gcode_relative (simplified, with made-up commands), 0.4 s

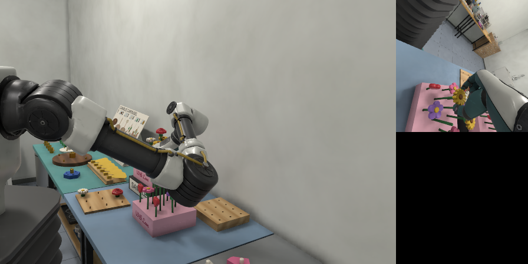R 434 -364 194, 26 1 -97, -5 100 0, 21, tips 15 20 125, 15 69 125, 7 45 64, -10 42 58, -22 41 52. Base. Camera -632 -452 587, 98 -3 -22, -2 -100 5

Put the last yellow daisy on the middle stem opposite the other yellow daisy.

G91 G1 X-0.3 Y1.1 Z-9.6 A0.0 B0.0 C0.0 S6.1
